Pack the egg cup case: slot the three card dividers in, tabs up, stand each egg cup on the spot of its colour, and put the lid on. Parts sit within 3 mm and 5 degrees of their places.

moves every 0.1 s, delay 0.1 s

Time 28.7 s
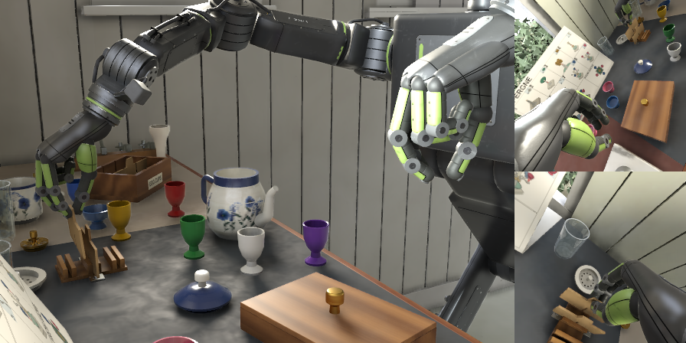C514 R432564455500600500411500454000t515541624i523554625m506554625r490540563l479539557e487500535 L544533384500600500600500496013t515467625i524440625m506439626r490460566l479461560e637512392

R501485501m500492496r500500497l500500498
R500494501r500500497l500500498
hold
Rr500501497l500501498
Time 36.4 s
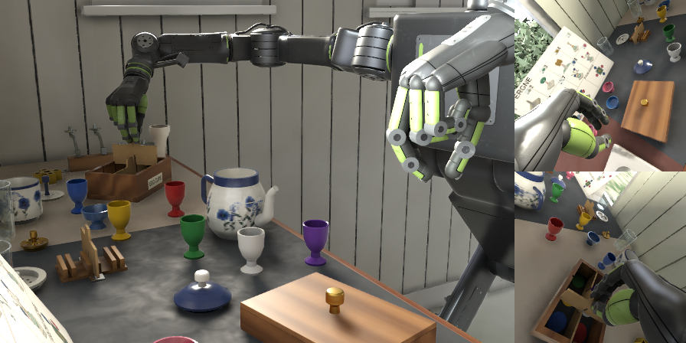C514 R430563576500600493473493404000t515540624i523553625m506554624r490542556l478541551e506515614 L543533384500600500600500496013t515467625i524440625m506439626r490460566l479461560e636511392

R501512501499500501500t504529486
R501517500i496485493
R501520500m499487492
R501519500
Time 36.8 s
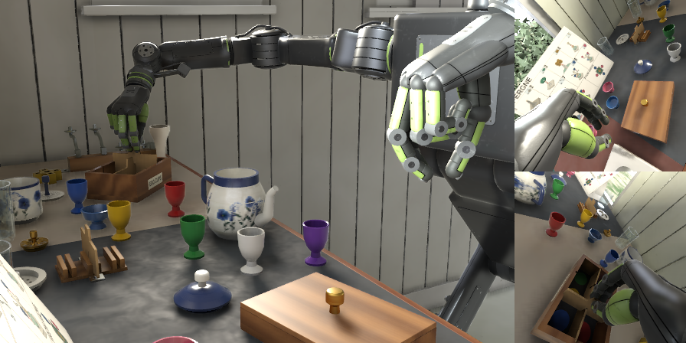C514 R430569576499600492473492404000t515541624i523553625m506554625r490543556l478541551e507516614 L543533384500600500600500496013t515467625i524440625m506439626r490460566l479461560e636511392

R501515500
R501509499
R502507500
R501506500
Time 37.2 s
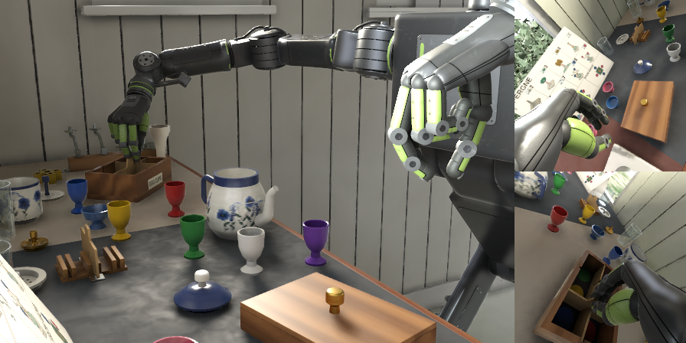C514 R430573576499600491472491404000t515541624i522553625m507553624r490543556l478541551e506516614 L544533384500600500600500496013t515467625i524440625m506439626r490460566l479461560e636511392

hold
hold
R501507500
R501508500
R501509500
